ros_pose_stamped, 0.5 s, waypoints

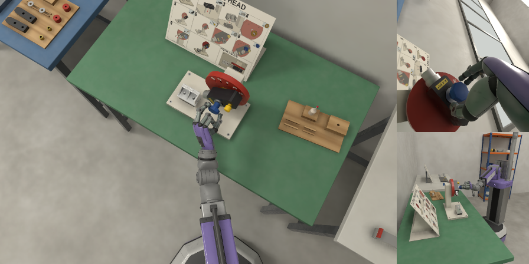R 748 129 215, 91 -43 0, 35 74 57, 49, tips 15 16 122, 24 80 123, 6 79 123, -8 31 78, -18 32 70. Base. Camera 391 129 1201, 27 4 -96, 11 -99 -1
pose: {position: {x: 0.7477, y: 0.1287, z: 0.2154}, orientation: {x: 0.353, y: 0.612, z: 0.060, w: 0.705}}
gripper: {position: 0.0487}
thumb: {thumb_x: 0.0151, thumb_y: 0.0156, thumb_z: 0.1219}
index: {index_x: 0.0241, index_y: 0.0796, index_z: 0.1232}
middle: {middle_x: 0.0064, middle_y: 0.0791, middle_z: 0.1227}
ring: {ring_x: -0.0083, ring_y: 0.0314, ring_z: 0.0783}
little: {little_x: -0.0183, little_y: 0.0321, little_z: 0.0701}
base: {forward: 0.0000, left: 0.0000, turn_left: 0.000}

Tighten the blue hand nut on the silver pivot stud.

pose: {position: {x: 0.7484, y: 0.1293, z: 0.2145}, orientation: {x: 0.352, y: 0.613, z: 0.062, w: 0.705}}
gripper: {position: 0.0402}
thumb: {thumb_x: 0.0151, thumb_y: 0.0197, thumb_z: 0.1219}
index: {index_x: 0.0241, index_y: 0.0766, index_z: 0.1232}
middle: {middle_x: 0.0064, middle_y: 0.0741, middle_z: 0.1227}
ring: {ring_x: -0.0083, ring_y: 0.0314, ring_z: 0.0782}
little: {little_x: -0.0181, little_y: 0.0325, little_z: 0.0702}
base: {forward: 0.0000, left: -0.0004, turn_left: 0.000}
